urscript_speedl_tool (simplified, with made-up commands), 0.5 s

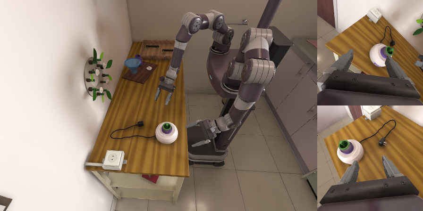R 6 750 707, -38 70 -61, -85 0 52, 69. L 166 752 444, -81 59 -3, -28 -34 90, 94. Base. Camera 897, -1 75 66, 100 1 0

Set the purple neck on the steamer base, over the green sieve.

right: speedl(in_tool([-0.109, 0.179, -0.117, -0.41, 0.03, 0.35]), a=5)
right: rq_move(68)
left: speedl(in_tool([0.000, 0.000, 0.000, 0.00, 0.00, 0.00]), a=5)
left: rq_move(0)
set_base([0.000, 0.000, 0.000])
